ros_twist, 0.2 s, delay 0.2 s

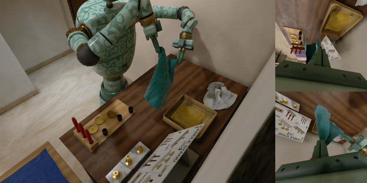R 500 -98 472, 34 14 -93, -63 77 -12, 2. L 522 85 312, 22 -61 -76, 98 15 16, 2. Base. Camera 897 -651 897, -48 50 -72, 74 67 -2

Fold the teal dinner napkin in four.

right_twist: {linear: {x: -0.002, y: -0.002, z: -0.057}, angular: {x: -0.16, y: 0.09, z: 0.65}}
right_gripper: {position: 0.000}
left_twist: {linear: {x: -0.018, y: 0.080, z: 0.050}, angular: {x: 0.45, y: 0.04, z: -0.03}}
left_gripper: {position: 0.000}
cmd_vel: {linear: {x: 0.000, y: 0.000}, angular: {z: 0.00}}
